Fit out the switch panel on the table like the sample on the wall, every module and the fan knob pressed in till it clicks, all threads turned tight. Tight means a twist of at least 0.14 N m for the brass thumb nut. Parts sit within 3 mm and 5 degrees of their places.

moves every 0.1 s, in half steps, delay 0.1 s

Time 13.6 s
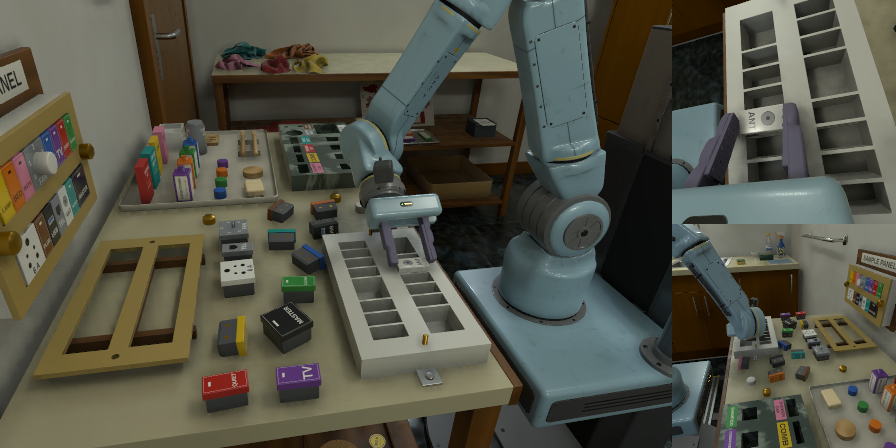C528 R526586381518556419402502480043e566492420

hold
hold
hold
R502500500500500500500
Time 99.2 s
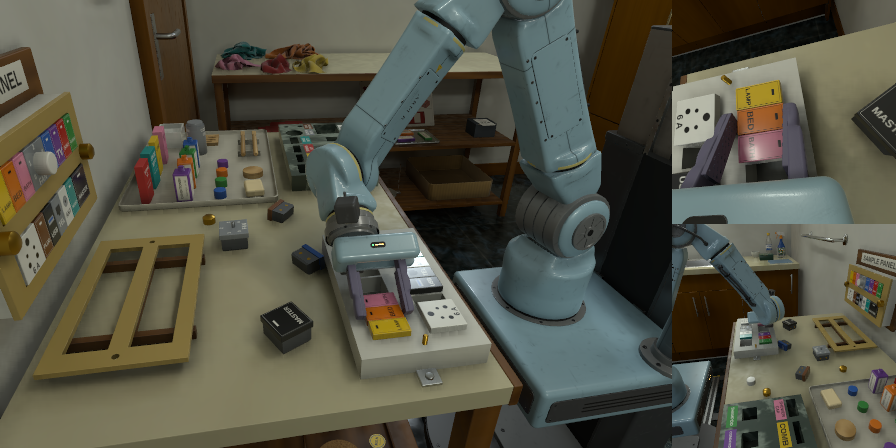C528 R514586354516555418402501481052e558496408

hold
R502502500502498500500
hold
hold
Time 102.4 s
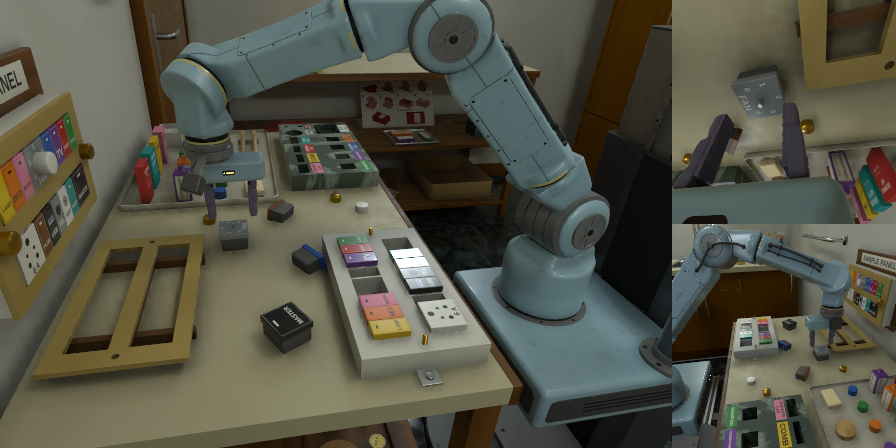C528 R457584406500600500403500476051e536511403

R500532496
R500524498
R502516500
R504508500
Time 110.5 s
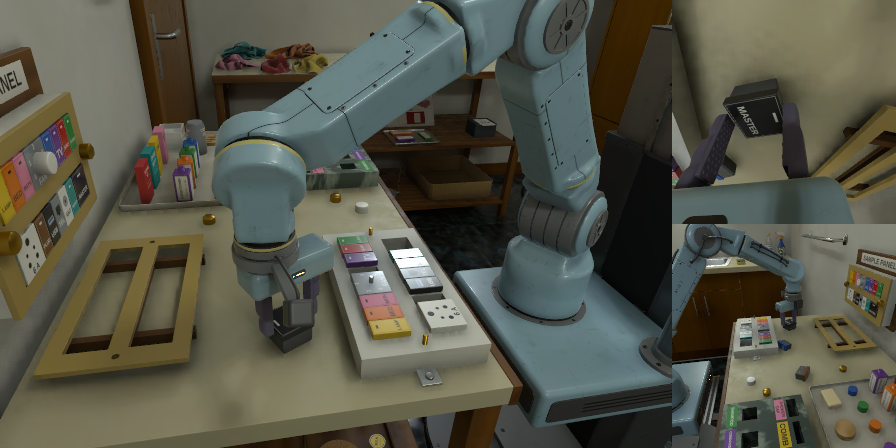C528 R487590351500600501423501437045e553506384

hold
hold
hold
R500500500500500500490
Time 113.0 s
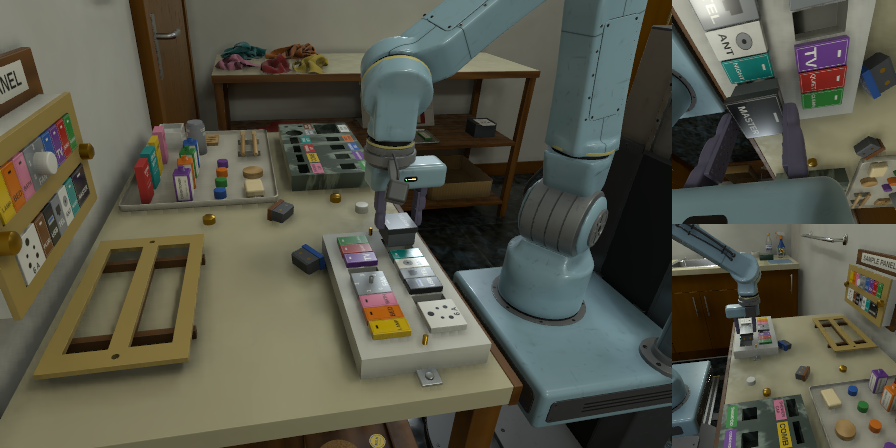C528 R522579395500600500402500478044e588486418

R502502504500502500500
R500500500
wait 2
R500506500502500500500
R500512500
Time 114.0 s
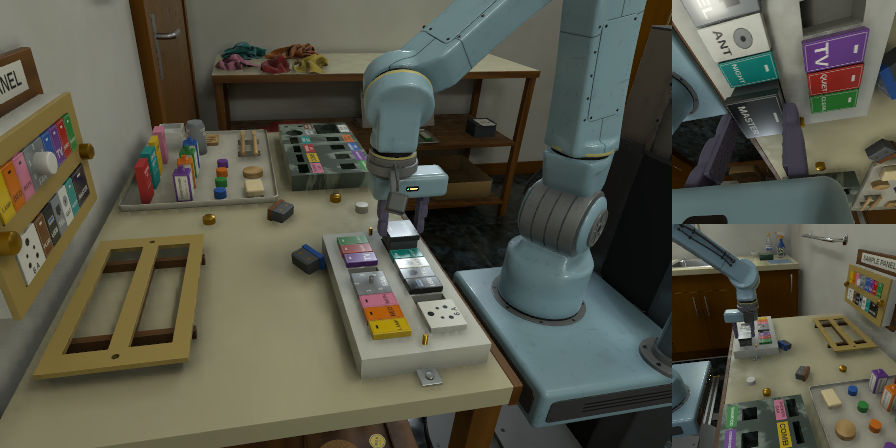C528 R523583396501600502402501480044e586487416

R500526500
R500528500
R500522500
R500520500
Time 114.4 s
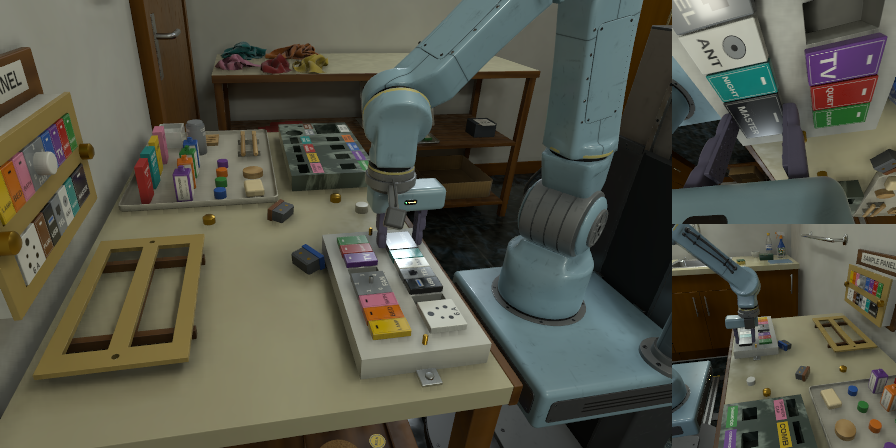C528 R523588396501600501402501480044e584487415

hold
hold
R500510498
R500502500500500502510
R500500500500500502507
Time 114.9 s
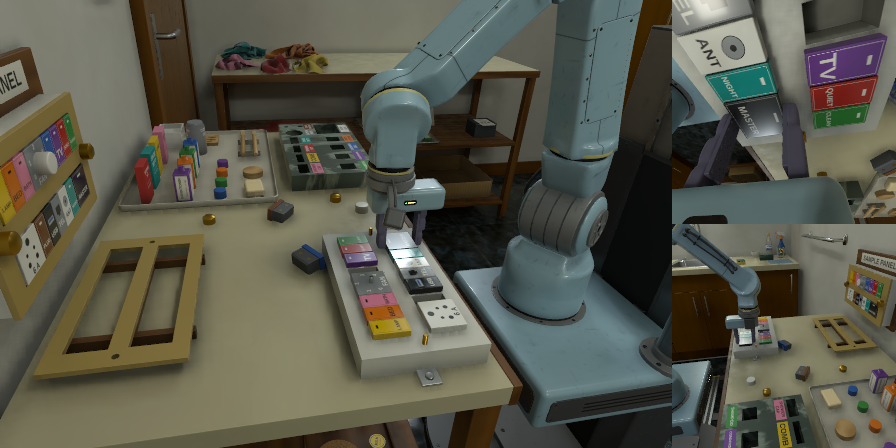C528 R523588396501600501402501480044e584487415

hold
hold
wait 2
R500484498
R498472500500502500500
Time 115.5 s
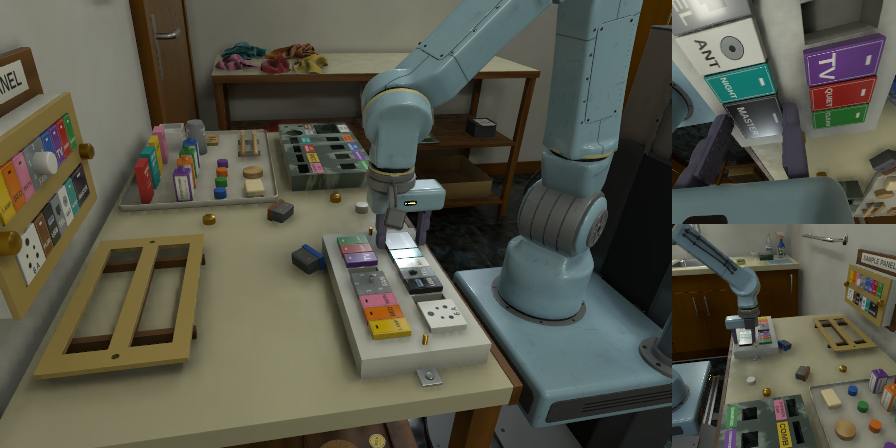C528 R523588396500600501402500480051e585487415

R489472511502510500500
R477482523506522499500
R466488534510540499500
R457494543514556500500
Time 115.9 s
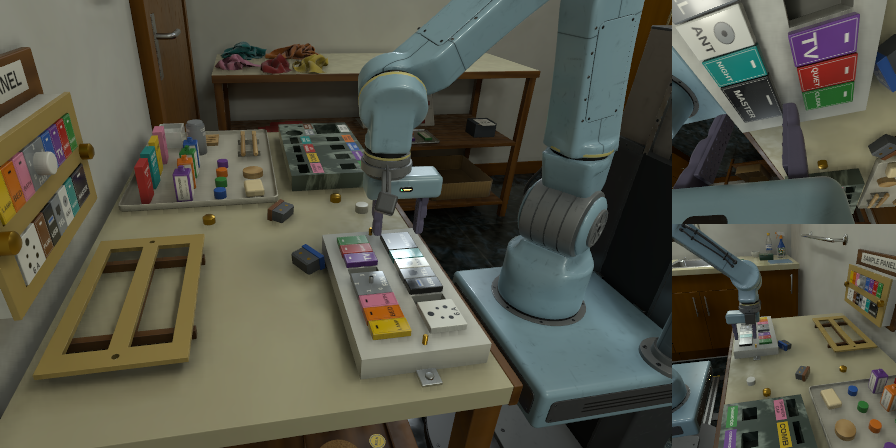C528 R519582399500600504400501492051e584487415

R452498549516564500500
R449498554516570498500e450516460
R447498556515572494500
R447500552515570492500
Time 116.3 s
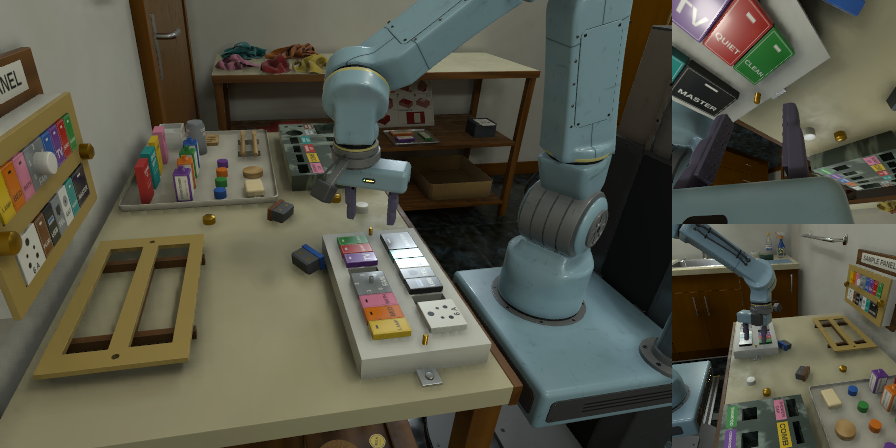C528 R510582409505599513406500534051e577489410

R449500554513570490500
R451500553511570489500
R449500552512572487500
R452502549510570487500
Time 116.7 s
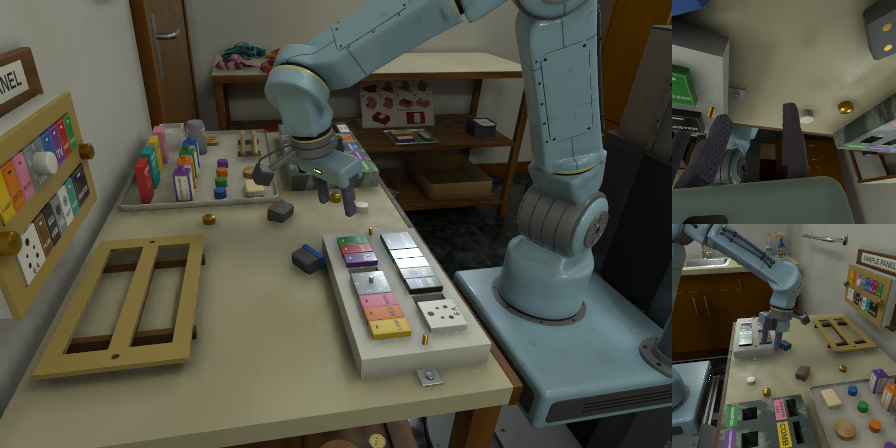C528 R499581420521596516437501577051e561496402

R450504548508570487500
R452504547504572484500
R452504545502572484500
R455506541500570484500
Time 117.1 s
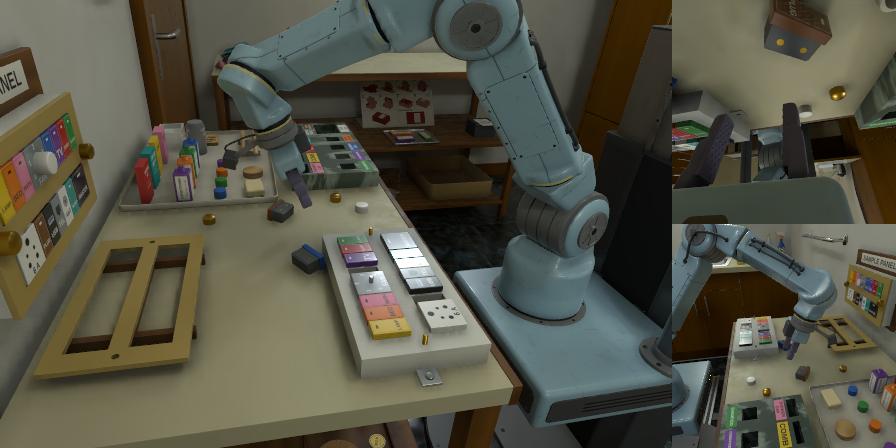C528 R488582430538592506485500599051e541508401

R459510535498564486500
R469514526497552488500
R480520516497534492500
R489528509498518496500
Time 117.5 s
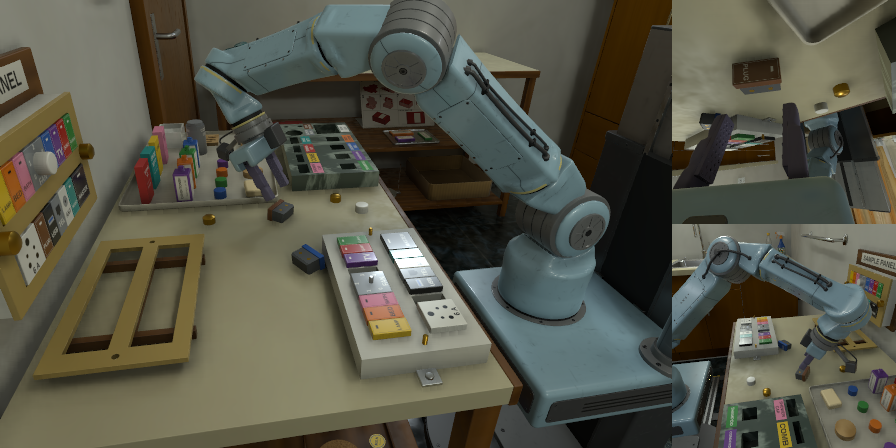C528 R479583438546588485532499595051e526519409

R496518503498508500500
hold
R500500500
hold
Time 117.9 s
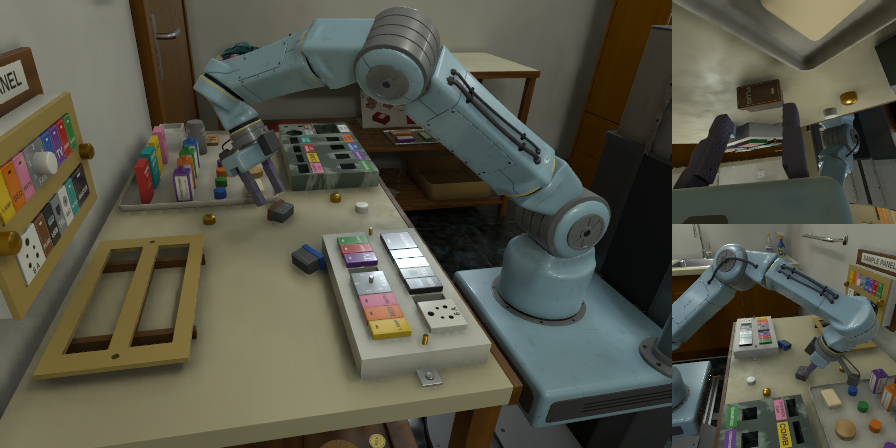C528 R478587439546587480540500592051e523522411

hold
hold
R502514500502500500500
R502526500
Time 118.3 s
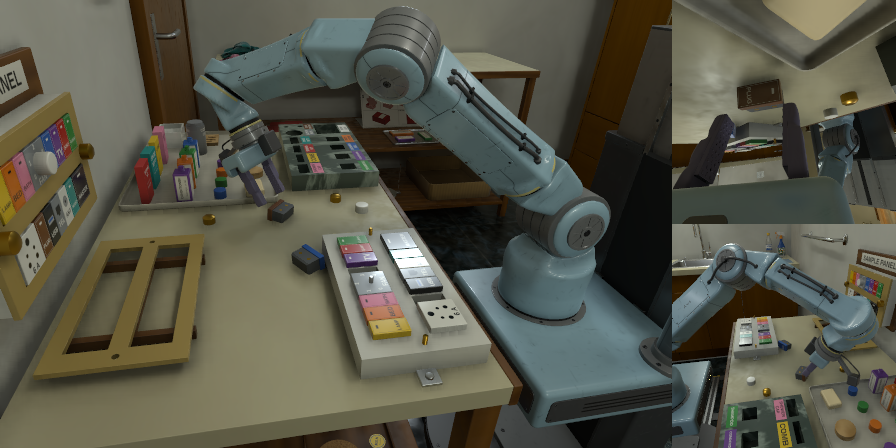C528 R478588439545587481540500592051e523523410

R500530500
R500524502
R500516498
R498508496
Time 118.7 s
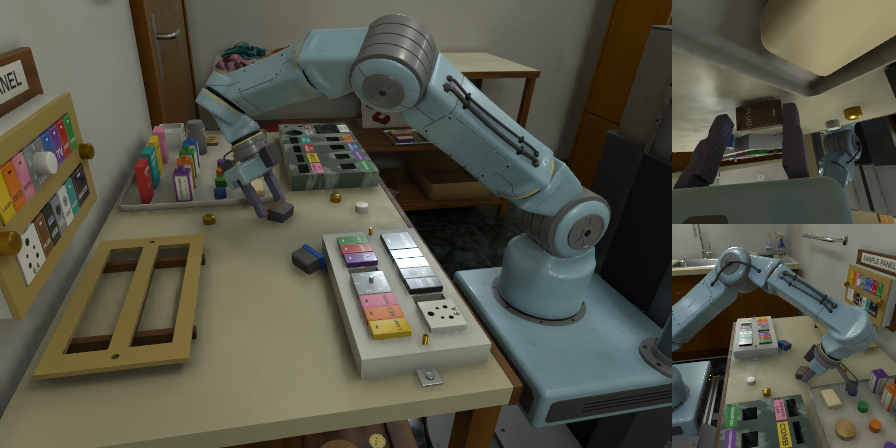C528 R478593439546587481540499592051e522525409

hold
hold
R500500500500500500486
hold
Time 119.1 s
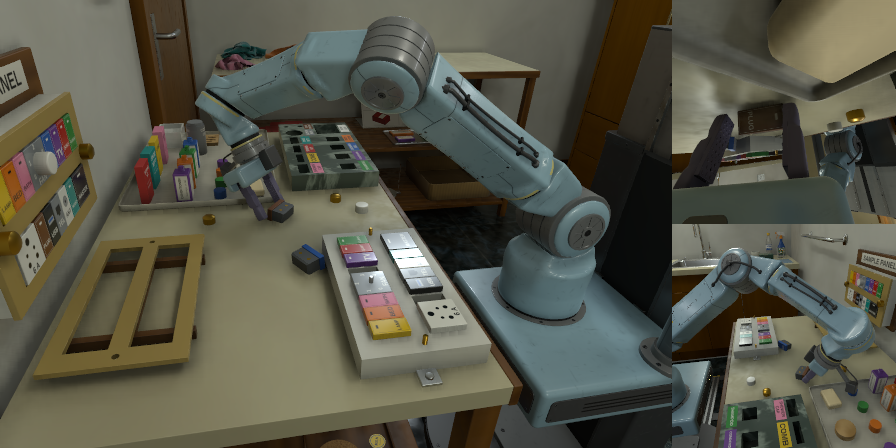C528 R478594438546587481540499592049e521525409

hold
hold
hold
hold
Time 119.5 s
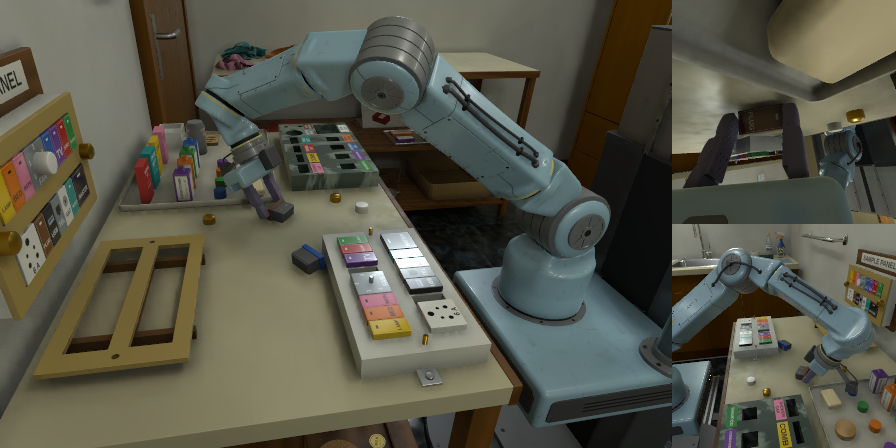C528 R478594438546587481540499592044e521525409

R500500500500500500490
hold
hold
hold
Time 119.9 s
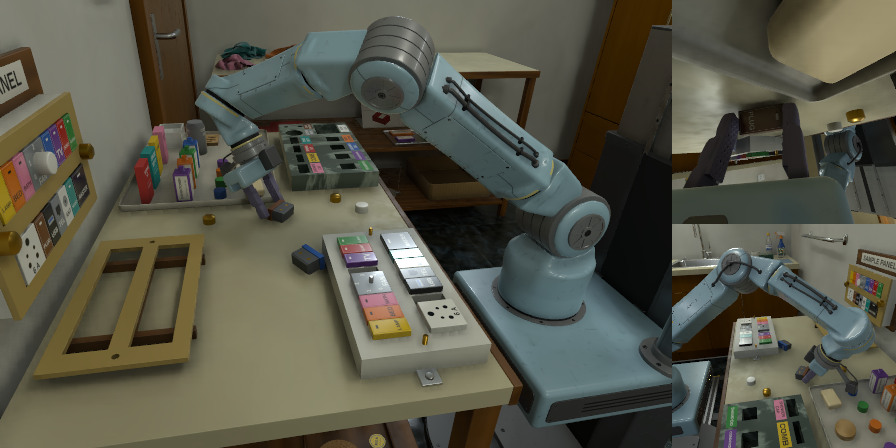C528 R478594438546587481540499592043e521525409

hold
R500486500
R500468498
R504446497
R507436489500496502500
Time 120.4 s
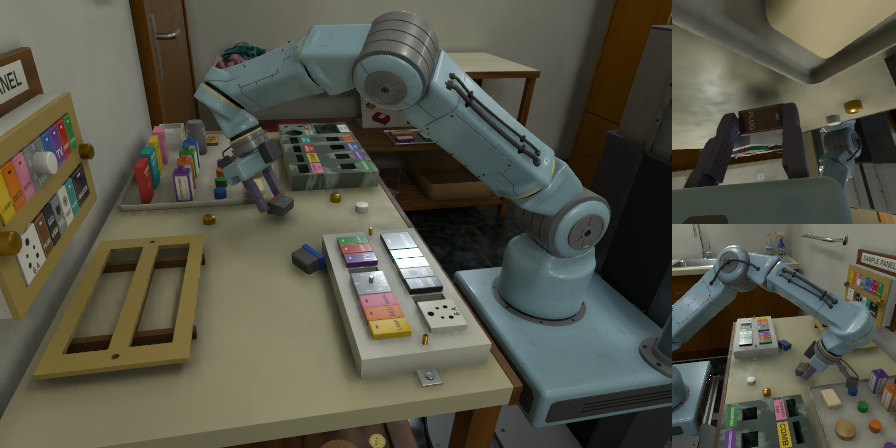C528 R478588438546587481540499592043e523522409

R515442480503486510500
R524460467506474517500
R532474455507462525500
R534482448506452531500
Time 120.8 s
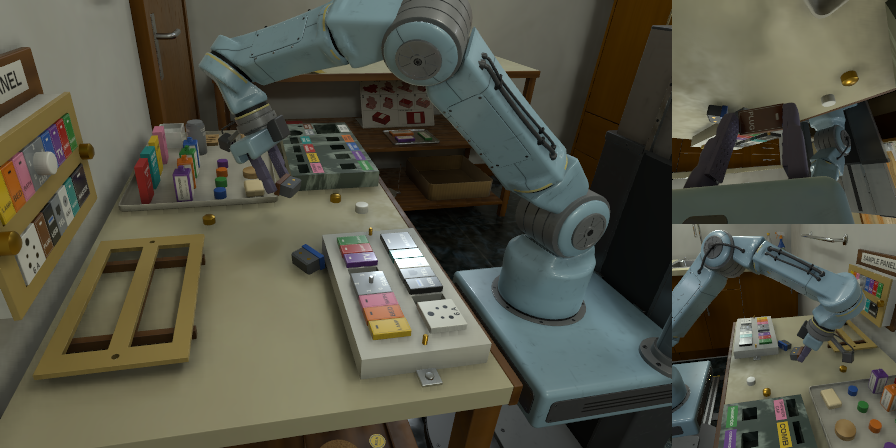C528 R482579433539591489527500596043e531515406

R539486444504448535500e609432469
R540490438502444536500e616430488
R540492436497444538500
R538496436493446537500
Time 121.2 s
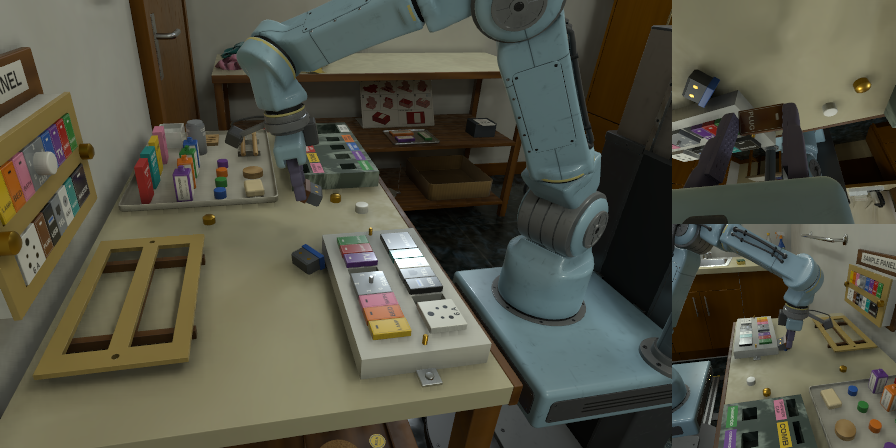C528 R492576418511599502482500598043e560497399

R540496434490446535500
R541494430486444535500
R541496430482444532500
R543496429478446530500
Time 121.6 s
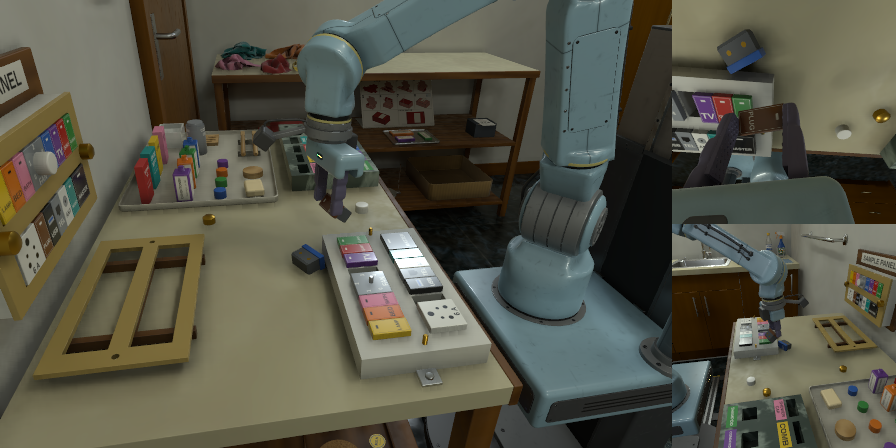C528 R501575404487599491444500583043e580488410

R543496429475446527500
R545496429473446525500
R542498433471448521500
R540498436472450517500
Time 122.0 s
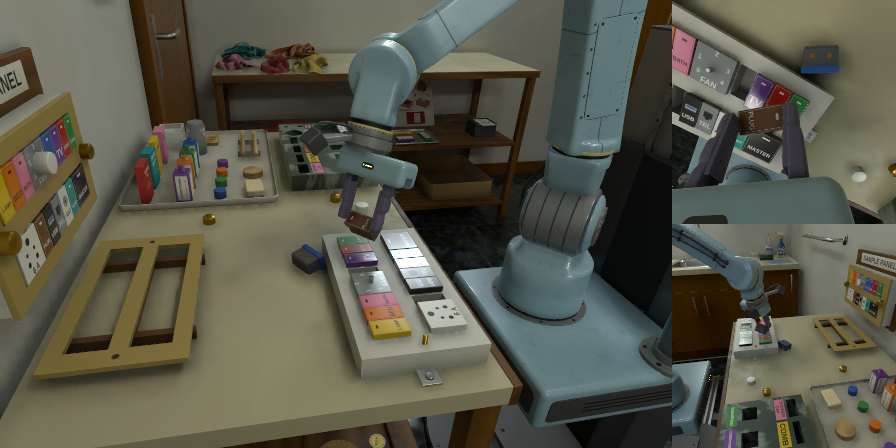C528 R509574390478592469419500558043e589486420

R539498440470452515500
R539498442468454512500
R539500442469454508500
R541500441467450506500
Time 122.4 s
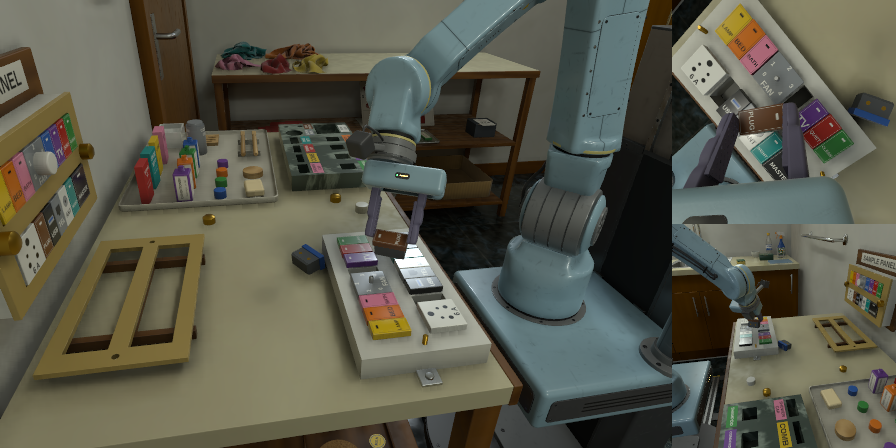C528 R518574378485580442404501527043e591486422

R543500443465448504500
R538502450468452502500
R533508458472458499500
R524516471480470498500
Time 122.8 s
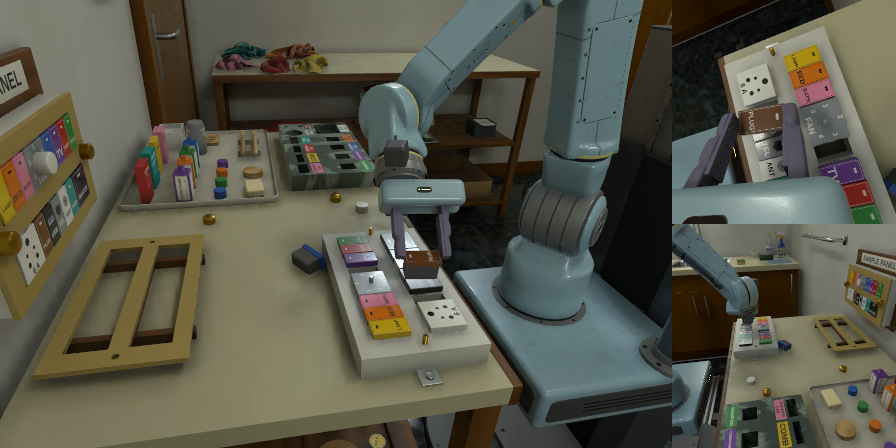C528 R527575366507564423400501491043e585487415

R514522484488484499500
R507514493
hold
R500500500500498500500
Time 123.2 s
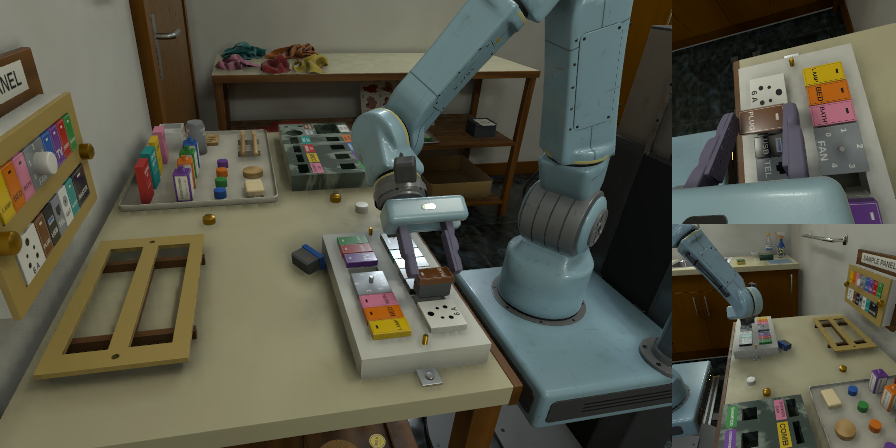C528 R530578363516558420402501480043e577489409

hold
hold
R500506502500502500500
R500514502
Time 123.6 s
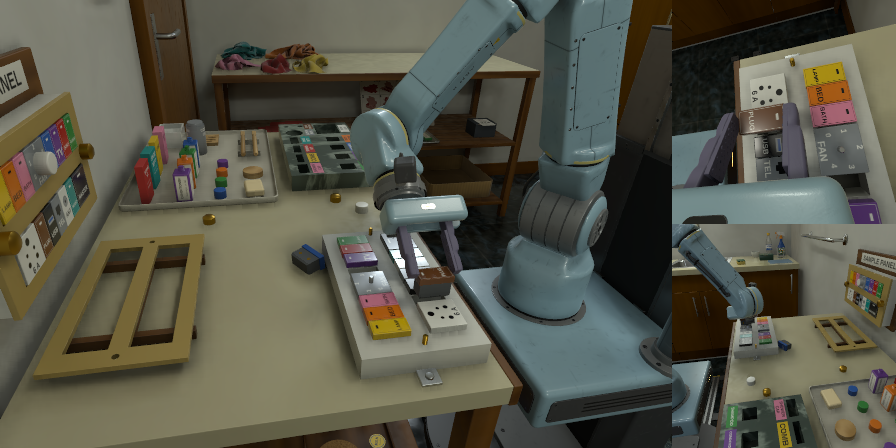C528 R530578363517558420402501480043e577489408

R500518500
R500518500
R500520500
R500524500
